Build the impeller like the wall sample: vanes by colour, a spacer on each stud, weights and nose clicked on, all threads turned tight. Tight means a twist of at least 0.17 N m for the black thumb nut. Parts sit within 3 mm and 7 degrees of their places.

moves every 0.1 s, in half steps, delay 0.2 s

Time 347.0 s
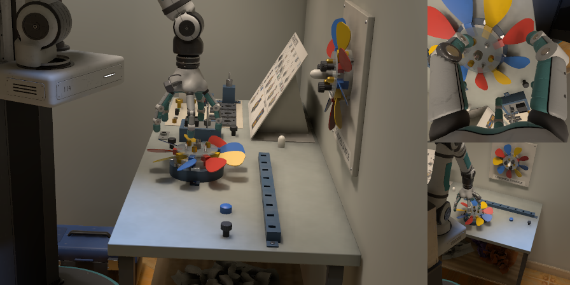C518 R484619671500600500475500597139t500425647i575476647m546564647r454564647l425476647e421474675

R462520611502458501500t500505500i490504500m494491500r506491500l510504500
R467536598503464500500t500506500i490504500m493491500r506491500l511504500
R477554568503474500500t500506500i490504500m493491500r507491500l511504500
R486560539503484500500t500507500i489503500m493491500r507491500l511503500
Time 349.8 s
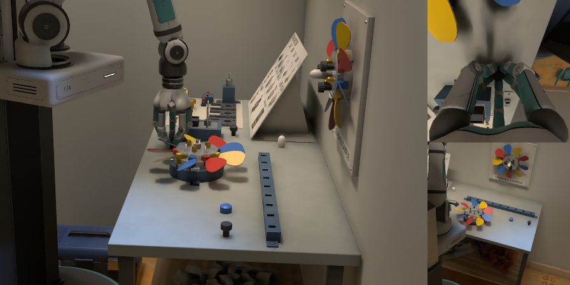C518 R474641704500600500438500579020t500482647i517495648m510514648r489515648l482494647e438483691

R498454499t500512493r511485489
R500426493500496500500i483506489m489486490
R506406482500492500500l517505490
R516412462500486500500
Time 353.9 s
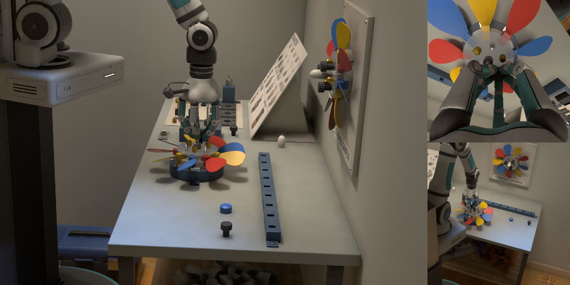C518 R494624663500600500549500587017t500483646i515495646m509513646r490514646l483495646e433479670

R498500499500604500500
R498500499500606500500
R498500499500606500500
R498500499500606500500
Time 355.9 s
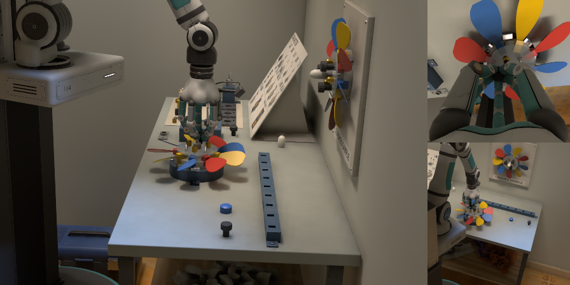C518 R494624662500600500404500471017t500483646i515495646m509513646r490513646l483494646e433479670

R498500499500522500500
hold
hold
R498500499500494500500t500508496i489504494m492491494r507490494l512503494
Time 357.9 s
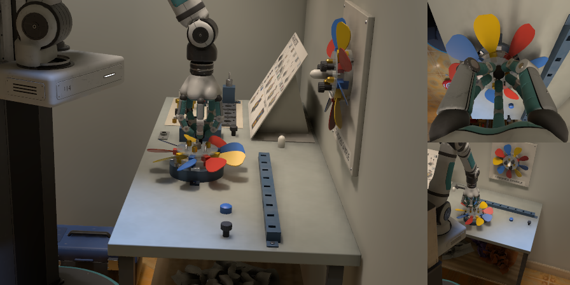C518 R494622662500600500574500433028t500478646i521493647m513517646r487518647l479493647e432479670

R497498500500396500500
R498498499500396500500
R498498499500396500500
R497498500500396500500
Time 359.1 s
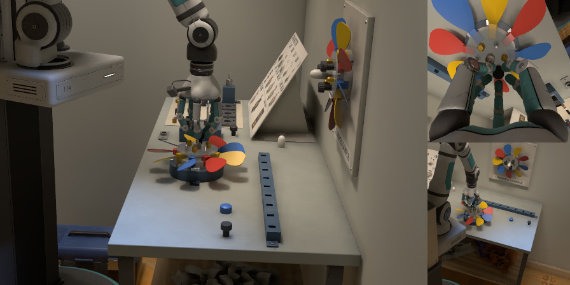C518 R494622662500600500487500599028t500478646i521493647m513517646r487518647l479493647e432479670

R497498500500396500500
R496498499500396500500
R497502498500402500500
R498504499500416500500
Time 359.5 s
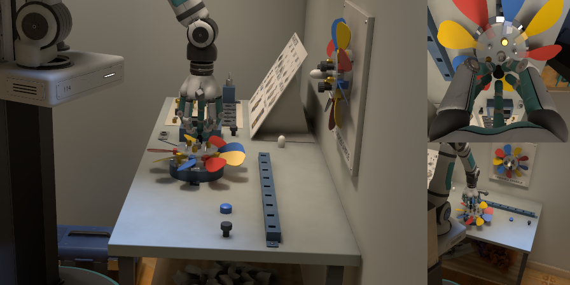C518 R494622662500600500428500569028t500478646i521493647m513517646r487518647l479493647e432479670

R498506499500440500500
R498502499501470498500
hold
hold
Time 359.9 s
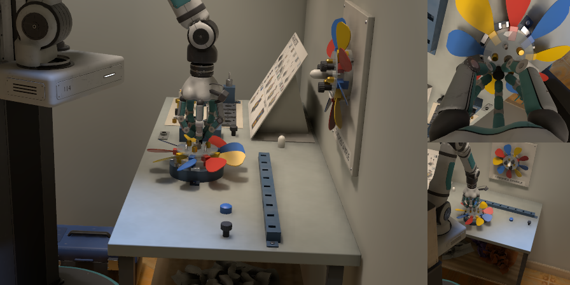C518 R494623662500600500405500530028t500478646i520494646m513517646r487518647l479493647e433479670

R497502500500506500500i500500501m499499500r501499500l502501500
R497504500500512500500t500504500i496501500m497496500r503496500l505502499
R497502500500532500500r503496500l506502500
R497500498500556500500t500504501i496501501m497496500r503496500l505502500
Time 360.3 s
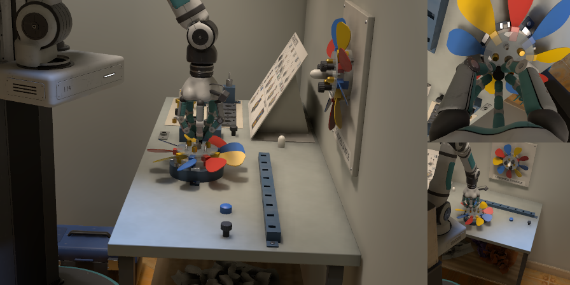C518 R494623662500600500406500534025t500478646i518494646m512516647r488516647l481494647e433479670

R497498498500580500500t500504501i501500501m499500500r503495500l501500500
R497500500500596500500t500502499i497502498m497497498r502496498l505501497
R497500500500602500500t500506496i490505494m493491494r507490493l513503493
R498500499500604500500t500511493i484507490m489486490r510485489l519505489
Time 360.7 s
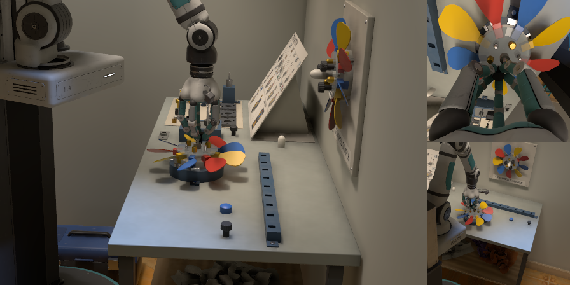C518 R494623662500600500446500584019t500482647i517494647m511514647r490514647l483495647e433479670

R498498499500604500500t500512493i483507489m489485489r511485488l520505488
R497498498500604500500l519505489
R497498498500604500500r510485489
R498498499500604500500
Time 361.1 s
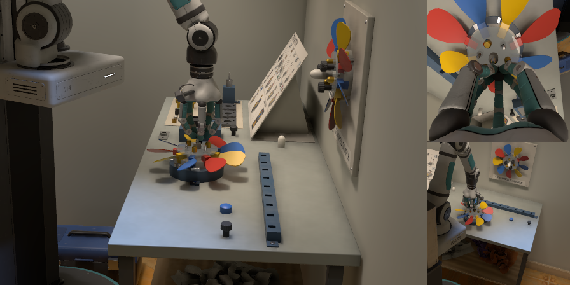C518 R494624662500600500510500599017t500483646i516494646m510513646r491513646l484496647e433479670

R498498499500604500500
R496498499500606500500
R496498499500606500500
R497498498500604500500
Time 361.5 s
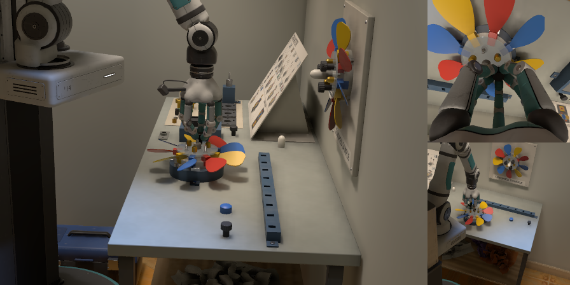C518 R494624662500600500578500563017t500483646i516494646m510513646r491513646l484496647e433479670

R496498499500604500500
R496498499500604500500
R496498499500604500500
R497498498500604500500
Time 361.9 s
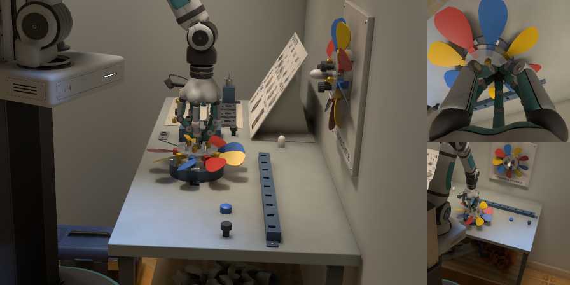C518 R494624662500600500600500490017t500483646i516494646m510513646r491513646l484496647e433479670

R497498498500604500500
R496498499500604500500
R497498500500604500500
R497498500501604498500
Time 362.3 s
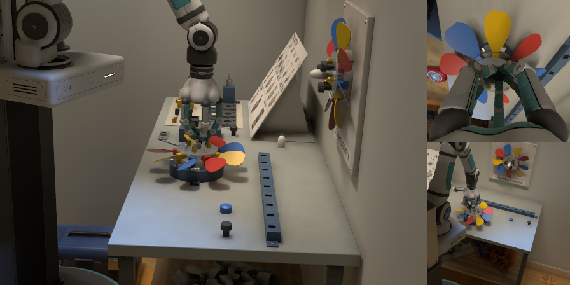C518 R494624662500600499564500423017t500483646i516494646m510513646r491513646l484496647e433479670

R497498498501604498500m488486490l519503489
R497498498500604500500
R497498500500604500500
R497498500500604500500
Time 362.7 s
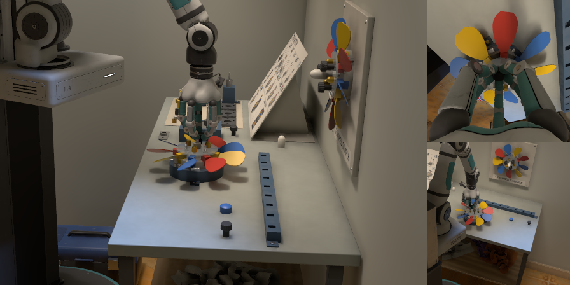C518 R494624662500600500492500400017t500483646i516494646m510513646r491513646l484495647e433479670

R498498499500604500500
R498498499500604500500
R498498499500604500500
R498498499500598500500
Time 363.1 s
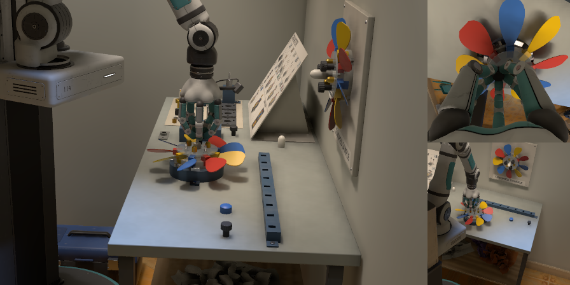C518 R494624662499600500424500435017t500483646i516494646m510513646r491513646l484495647e433479670

R498498499498586499500
R498498499498562499500
R498498499500530500500
hold
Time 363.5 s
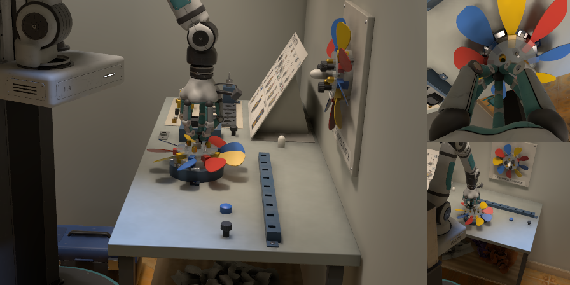C518 R494624662500600500400500491017t500483646i516494646m510513646r491513646l484495647e433479670

hold
R498498499501494498500t500509495i486505492m491489492r508488492l515504492
R498498499501488498500t500504498i495502497m497496497r503495497l506501497
R498494499500468500500t500499500i500499500m501500500r500501500l499500500
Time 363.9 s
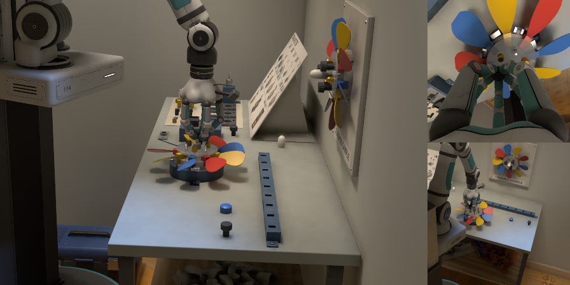C518 R494624662500600500400500493017t500483646i516494646m509513646r490513646l484495647e433479670

R498490499498444499500i501499500m501500500
R497490500498420499500t500499500m501500500r500500499
R497490500500404500500i501500499r500500499l500500499
R497492498502398501500t500497499i502499499m501501499r499502499l498500499
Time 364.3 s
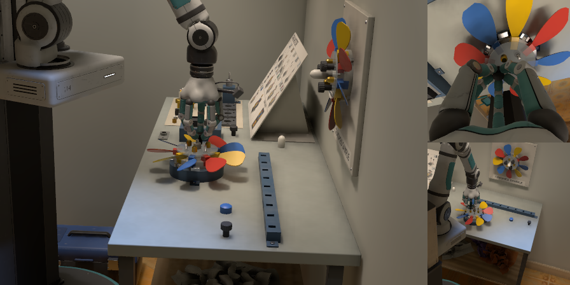C518 R494623662500600500410500456021t500481646i517494646m511515647r489515647l482494647e432479670

R497496498500396500500t500498500i502499500m501502499
R497498500500396500500t500499500l498499500
R497498500500396500500m502502501r499502501l498499501
R498498499500396500500t500499501i501500501
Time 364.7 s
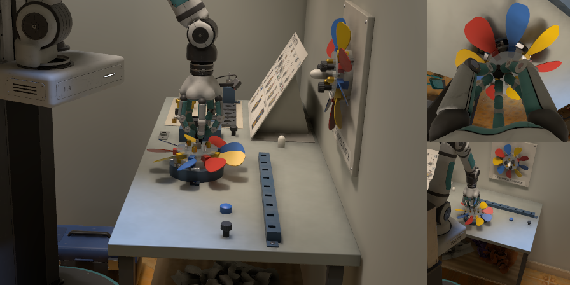C518 R494622662500600500467500406025t500479646i519493646m512516646r488516646l480494646e432479670

R498498499500396500500l499499500
R498498499500396500500i501500500m500501500
R498498499500396500500m500501500
R497500500500396500500
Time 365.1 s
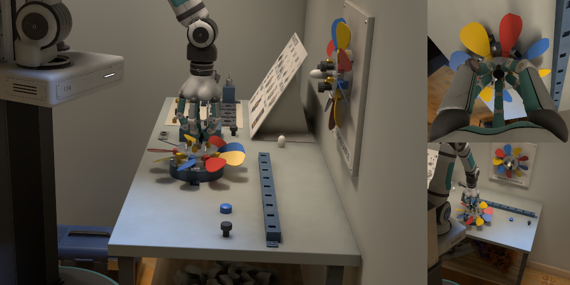C518 R494622662500600499551500414028t500478647i520493646m513517647r487517647l479493647e432479670

R497500500500396500500
R498498499502396501500
R498498499500396500500
R498498499500396500500
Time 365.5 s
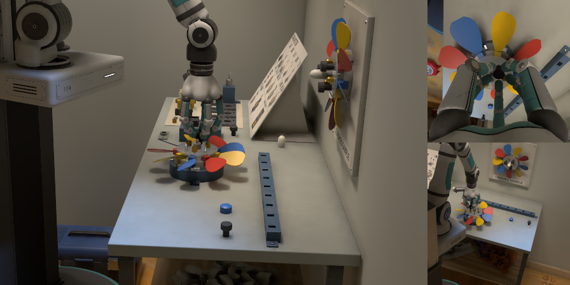C518 R494622662500600500594500466028t500478647i521493646m513518647r487517647l479493647e432479670

R497498500500396500500
R496498499500396500500
R496498499500396500500
R498498499500396500500
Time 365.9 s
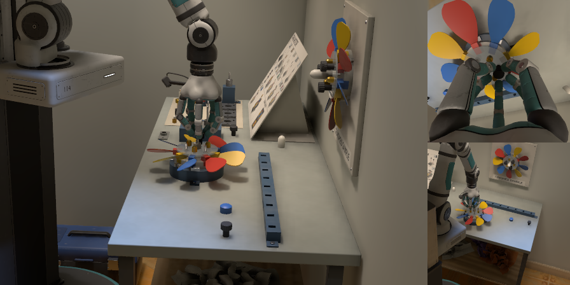C518 R494622662500600500591500542028t500478647i521493646m513518647r487518647l479493647e432479670

R498498499500396500500
R498498499500396500500
R497498500500396500500
R497498500500396500500
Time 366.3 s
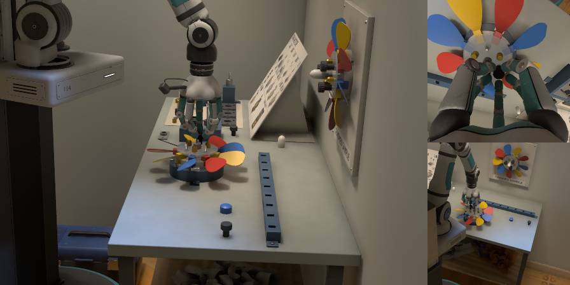C518 R494622662500600500535500594028t500478647i521493646m513518647r487518647l479493647e432479670

R497498500500396500500
R498498499500396500500
R497498498500396500500
R497498498501396498500
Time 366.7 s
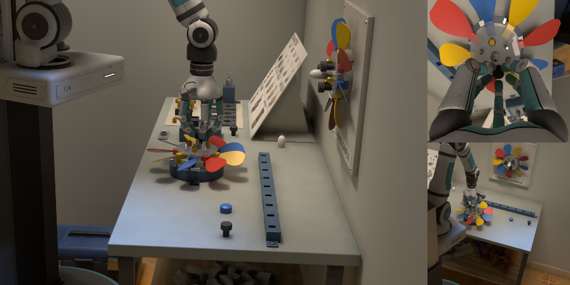C518 R494622662500600500459500591028t500478647i521493646m513518647r487518647l479493647e432479670

R498500499501402498500
R498506499500416500500
R497506500500440500500
R497502500500470500500
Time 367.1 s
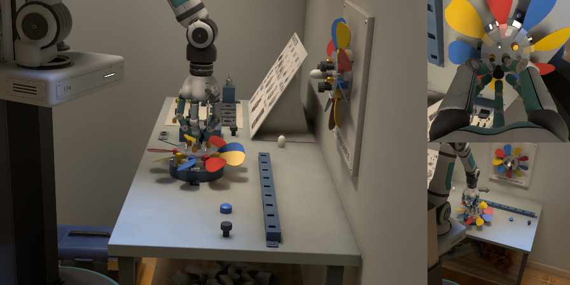C518 R494623662500600500409500542028t500478647i521493646m513518647r487518647l479493647e432479670

hold
Ri502500501
hold
R498500499500502500500t500504500i499500501m498497500r502497500l503501500
R497502498500506500500t500506500i497501501m497496500r503496500l505502500
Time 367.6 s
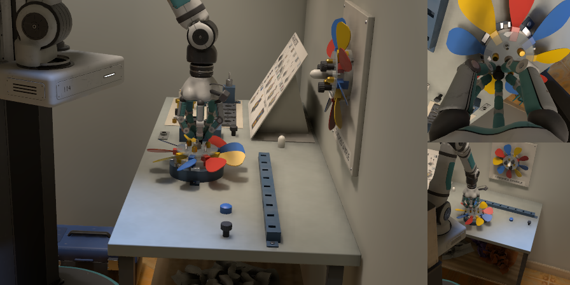C518 R494623662500600500405500530028t500478647i520494646m513518647r487518647l479493647e433479670

R497502498501520498500t500506500i497501501m497495500r503496500
R498502499501542498500i496501501m497495500r503495500l505502500
R497502500500566500500t500502499i499500500m499499499r501498499l501500499
R497502500500588500500t500506496i494503496m495494495r504493495l508502496
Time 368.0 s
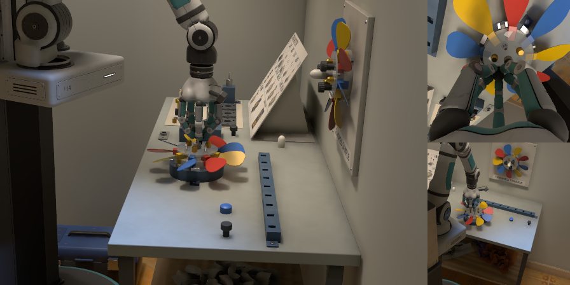C518 R494623662500600500411500545020t500482648i517494647m511514648r490515648l482495647e433479670

R498502499500600500500t500511494i488505492m491489491r508487491l514504492
R498500499500604500500t500515492i483507489m488485489r511484489l518505489
R498500499500604500500
R497498500500604500500t500513493i484506490
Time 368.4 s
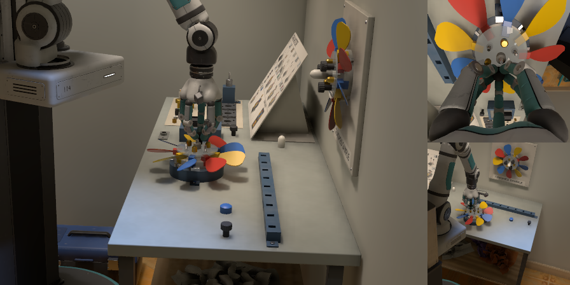C518 R494624662500600500461500592018t500484647i516495646m510513646r491514646l484495646e433479670

R497498500500604500500r510484489l517504490
R498498499500604500500
R498498499500604500500
R498498499500604500500
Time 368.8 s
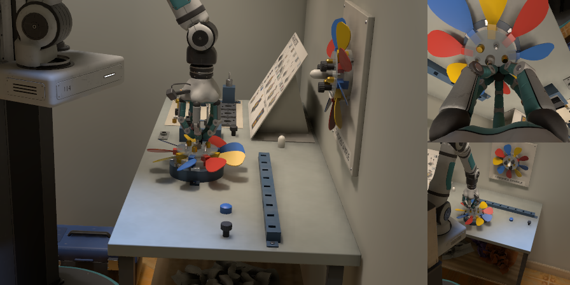C518 R494624662500600500537500593017t500484646i516495646m510513646r491514646l484495646e433479670

R498498499500604500500
R498498499500604500500
R498498499500604500500
R498498499501604498500
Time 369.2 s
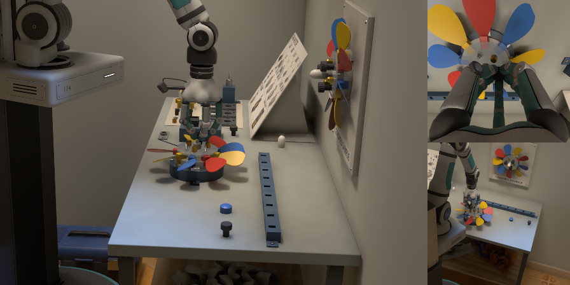C518 R494624662500600500592501540017t500484646i516495646m510513646r491514646l484495646e433479670

R498498499500604497500
R498500499500604500500
R498500499500604500500
R497498498500606500500
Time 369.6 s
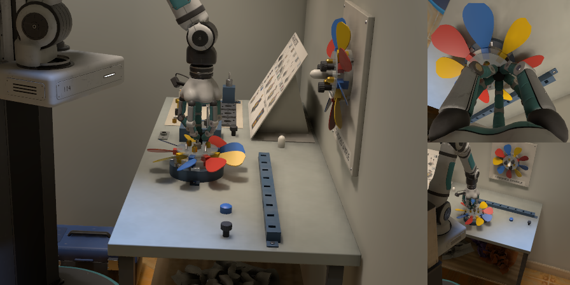C518 R494624662500600500593500464017t500484646i516495646m510513646r491514646l484495646e433479670

R497498498500604500500
R497500498500604500500
R497500498500604500500m488486490l517503491
R497500498500604500500
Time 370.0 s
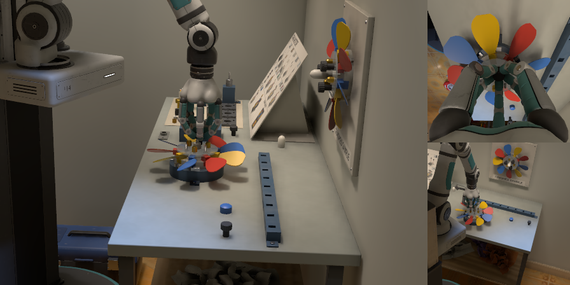C518 R494624662500600500541500409017t500484647i516495646m510513646r491514646l484495646e434479670

R497498498500604500500
R497500498500604500500
R496500499500604500500
R496500499498604499500
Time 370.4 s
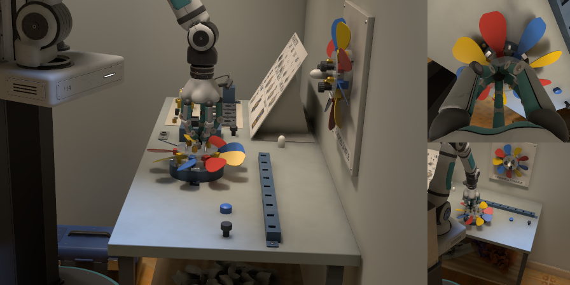C518 R494624662499600500465500406017t500483647i516495646m510513646r490514646l484495646e434480670

R496500499498604499500
R496500499500604500500
R496500499500594500500
R496500499500578500500
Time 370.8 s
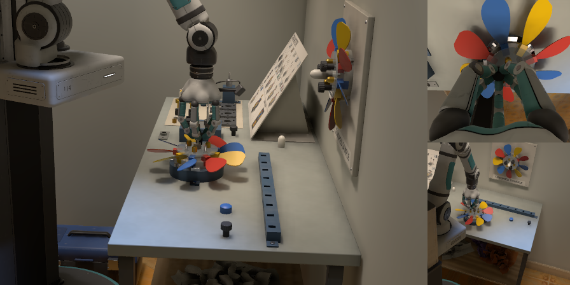C518 R494624662500600500409500458017t500483647i516495646m510513646r490514646l484495646e433479670

R496500499500548500500
hold
hold
R498500499500496500500t500512494i486506492m490489492r508487492l515503492
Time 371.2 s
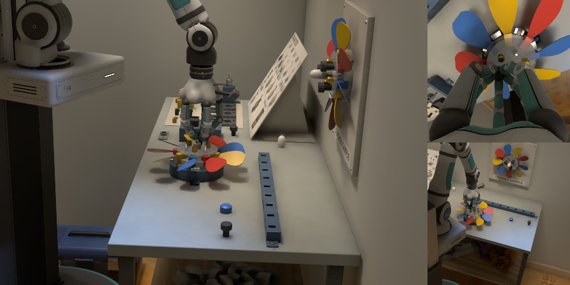C518 R494624662500600500400500494017t500483647i516495646m510513646r490514646l484495646e433479670

R498498499500488500500t500505498i494503497m496495497r504494497l506501497
R496496499500466500500t500499500i500499500m501500500r501500500l499500500
R497492500500442500500i500499500r500501500
R497490500500420500500t500500499i501500499m501500499
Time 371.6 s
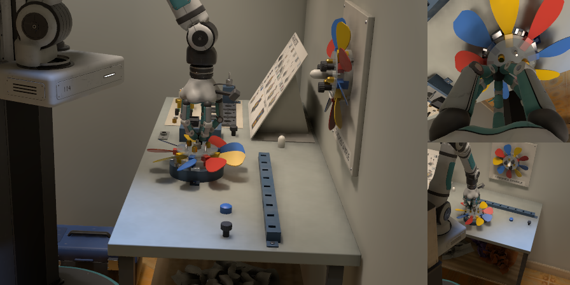C518 R494624662500600500401500483019t500482647i516494646m510514647r489514647l483494647e433479670

R498490499500404500500t500500499i500500499m500501499r500501499l500500499
R498492499500398500500t500498499i501499499m501502499r499502499l498500499
R498494499500396500500t500497500i503499500m502503500r498503500l496499500
R498496499500396500500t500497500l497499500
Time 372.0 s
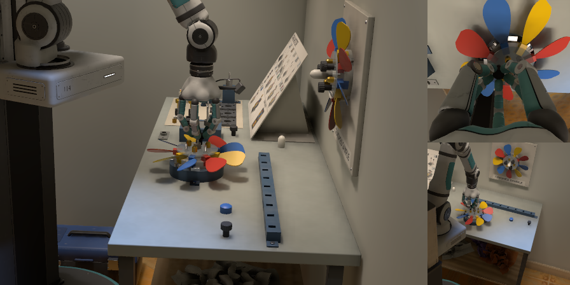C518 R494622662500600500441500419023t500480646i518494646m511516646r489516646l481494646e432479670

R498498499500396500500
R498498499500396500500
R498498499500396500500
R498498499500396500500
